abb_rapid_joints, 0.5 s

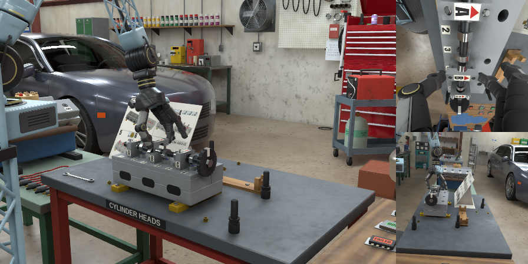R joints 27 26 -9 135 -36 17 15, 414 -330 195, -5 -26 -97, 97 -26 2, 66, tips 0 -46 175, 30 94 176, 0 43 178, -30 94 176. Torso joints 609. Camera -809 -1011 524, 89 39 -21, 40 -92 0
MoveAbsJ [27.2,25.7,-8.9,134.7,-36.4,17.1,14.8], vmax, fine, tool0;
g_MoveTo 65.9;
Set_thumb [0.0,-45.9,175.4];
Set_index [30.3,94.4,176.1];
Set_middle [0.0,43.3,177.8];
Set_ring [-30.3,94.2,176.3];
Set_torso [608.8];

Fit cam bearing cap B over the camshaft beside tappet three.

MoveAbsJ [25.1,28.6,-11.3,134.7,-37.8,14.0,17.0], vmax, fine, tool0;
g_MoveTo 51.2;
Set_thumb [0.0,-29.6,172.6];
Set_index [30.3,94.3,176.8];
Set_middle [0.0,18.1,172.3];
